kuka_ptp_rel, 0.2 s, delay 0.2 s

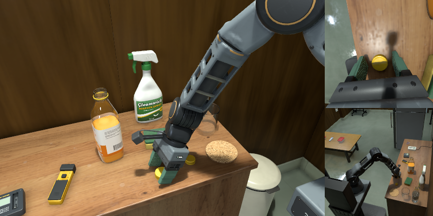R joints 53 47 107 58 24 -111, 394 -339 23, 40 5 -91, 7 -100 -2, 62. Torso joints 531. Camera 546 108 550, -28 -78 -55, -94 35 -2

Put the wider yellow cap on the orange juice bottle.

PTP_REL {A1 -0.03, A2 0.04, A3 -0.03, A4 0.07, A5 0.01, A6 -0.05}
GRIP(22.0)
